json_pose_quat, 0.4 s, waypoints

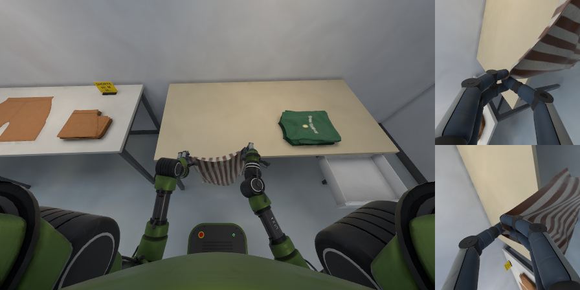R 497 -152 1047, 78 -2 -63, -61 19 -77, 0, tips 0 -8 143, 12 -2 144, -12 3 146. L 484 165 1002, 83 0 -56, -54 -25 -80, 0, tips 0 2 141, 12 -6 145, -12 -2 143. Base. Head 0 57. Camera 101 0 1714, 54 0 -84, 0 -100 0
{"right": {"position": [0.497, -0.152, 1.047], "rotation": [0.326, -0.571, 0.698, -0.284], "gripper": 0.000, "thumb": [0.000, -0.008, 0.143], "index": [0.012, -0.002, 0.144], "middle": [-0.012, 0.003, 0.146]}, "left": {"position": [0.484, 0.165, 1.002], "rotation": [0.287, -0.696, 0.542, -0.373], "gripper": 0.000, "thumb": [0.000, 0.002, 0.141], "index": [0.012, -0.006, 0.145], "middle": [-0.012, -0.002, 0.143]}, "base": [0.000, 0.000, 0.000], "head": [0.001, 1.002]}

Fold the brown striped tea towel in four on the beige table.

{"right": {"position": [0.497, -0.167, 1.035], "rotation": [0.333, -0.593, 0.676, -0.284], "thumb": [0.000, 0.018, 0.127], "index": [0.012, -0.020, 0.133], "middle": [-0.012, -0.020, 0.133]}, "left": {"position": [0.488, 0.156, 1.025], "rotation": [0.317, -0.673, 0.562, -0.363], "thumb": [0.000, -0.018, 0.128], "index": [0.012, 0.013, 0.134], "middle": [-0.012, 0.012, 0.134]}, "base": [-0.001, 0.000, 0.001], "head": [-0.001, 1.003]}
